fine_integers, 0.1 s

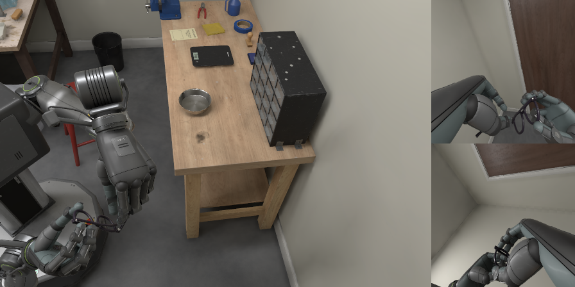R 736 -20 498, 19 75 64, 90 -39 19, 39, tips 18 26 148, 28 82 150, 7 83 149, -12 51 66, -26 50 61. L 776 36 494, 14 -38 -91, -96 19 -23, 4, tips 17 -40 149, 19 -71 150, 7 -52 88, -12 -48 79, -25 -46 71. Camera 1079 -109 1094, -33 53 -78, 81 59 6
73585,-2030,49823,-7395,-7406,-19165,3930,1795,2569,14779,2833,8233,14963,722,8324,14903,-1192,5125,6637,-2611,4968,6061,77644,3619,49412,18302,-23201,5984,371,1740,-4008,14859,1881,-7122,14979,735,-5197,8834,-1201,-4759,7874,-2534,-4633,7087

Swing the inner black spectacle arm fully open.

73602,-2055,49814,-7405,-7418,-19159,2431,1816,3665,14580,2788,7824,14891,785,7806,14720,-1207,5159,6606,-2547,4931,6088,77509,3299,49115,18677,-23390,5516,407,1746,-4046,14860,1825,-7109,14994,730,-5210,8822,-1209,-4805,7851,-2501,-4627,7075
